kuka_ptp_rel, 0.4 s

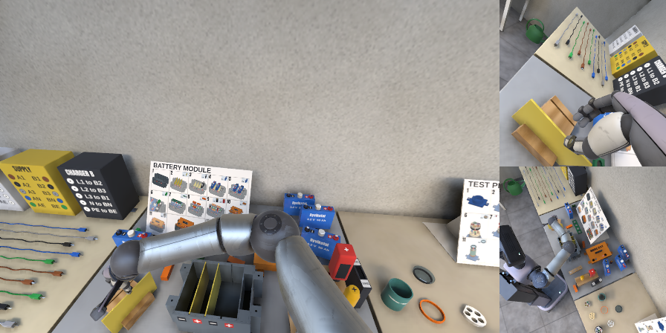R joints 97 2 73 82 -107 -46 47, 498 204 126, 0 0 -100, 71 71 0, 21, tips 12 22 105, 20 56 105, 6 57 105, -8 34 56. Torso joints 824. Base. Head -18 32. Camera 137 -28 670, 81 -26 -53, -30 -95 0

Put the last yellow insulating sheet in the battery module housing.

PTP_REL {A1 0.11, A2 0.24, A3 -0.13, A4 0.35, A5 -0.26, A6 -0.14, A7 0.76}
GRIP(21.4)
